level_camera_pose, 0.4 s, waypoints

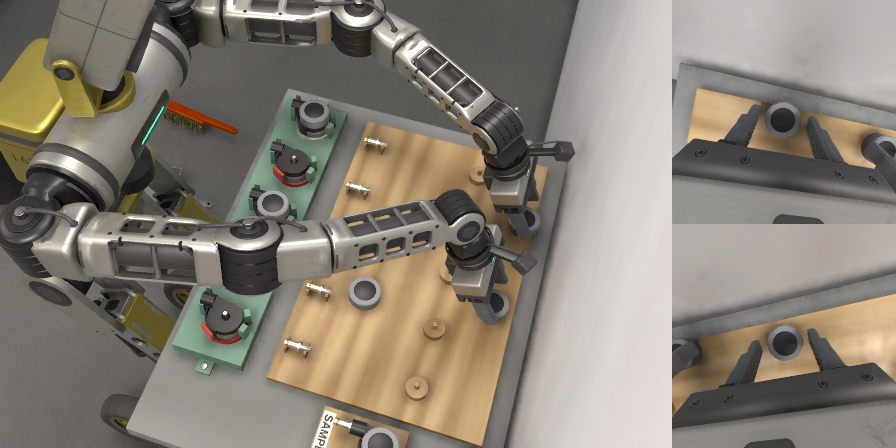R 246 1125 564, 38 91 -13, -32 0 -95, 64. L 317 1126 722, 39 91 -13, -31 0 -95, 65. Base. Camera 1174, 0 85 53, 100 0 0
R561781391538591487468500405064 L579782430539591487469500405065 B500500500

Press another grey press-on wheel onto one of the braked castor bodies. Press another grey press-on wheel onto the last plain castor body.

R561785391538591487468500405064 L579785430539591487469500405065
